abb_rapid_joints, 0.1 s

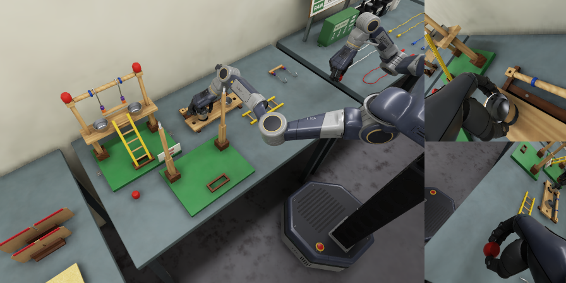R joints 36 59 -53 108 79 -111 -30, 384 -122 159, 0 -24 -97, 0 97 -24, 23, tips 14 27 124, 23 65 126, 7 66 125, -10 43 56, -22 42 51. L joints 40 75 -76 48 34 -76 71, 656 457 69, 0 0 -100, -49 -87 0, 51, tips 15 -13 124, 24 -79 125, 7 -79 125, -10 -42 56, -22 -42 51. Torso joints 593. Base. Camera -29 901 951, 48 -35 -81, -60 -80 -1
T_ROB_R: MoveAbsJ [35.8,58.6,-53.0,108.2,78.9,-111.3,-30.1], vmax, fine, tool0;
T_ROB_R: g_MoveTo 23.3;
T_ROB_R: Set_thumb [14.4,26.9,123.8];
T_ROB_R: Set_index [23.4,64.9,125.6];
T_ROB_R: Set_middle [6.9,65.5,125.4];
T_ROB_R: Set_ring [-9.9,42.6,55.9];
T_ROB_R: Set_little [-21.6,41.5,51.2];
T_ROB_L: MoveAbsJ [40.5,74.8,-75.5,48.0,34.5,-76.0,70.6], vmax, fine, tool0;
T_ROB_L: g_MoveTo 51.5;
T_ROB_L: Set_thumb [15.0,-12.5,124.3];
T_ROB_L: Set_index [23.7,-79.2,125.3];
T_ROB_L: Set_middle [6.6,-78.9,125.1];
T_ROB_L: Set_ring [-9.9,-42.0,56.1];
T_ROB_L: Set_little [-21.7,-42.0,50.5];
Set_torso [592.6];
Set_base [0.0,0.0,0.0];

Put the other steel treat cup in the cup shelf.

T_ROB_R: g_MoveTo 8.4;
T_ROB_R: Set_thumb [15.2,39.1,120.5];
T_ROB_R: Set_index [22.5,58.9,123.5];
T_ROB_R: Set_middle [6.7,58.7,123.0];
T_ROB_R: Set_ring [-10.1,42.1,56.2];
T_ROB_R: Set_little [-21.2,41.5,51.3];
T_ROB_L: MoveAbsJ [39.7,74.7,-75.4,46.7,34.7,-75.9,70.0], vmax, fine, tool0;
T_ROB_L: g_MoveTo 37.0;
T_ROB_L: Set_thumb [16.0,-25.6,123.2];
T_ROB_L: Set_index [22.9,-71.6,124.5];
T_ROB_L: Set_middle [6.6,-73.4,124.1];
T_ROB_L: Set_ring [-10.4,-41.5,56.8];
T_ROB_L: Set_little [-21.2,-41.6,51.3];
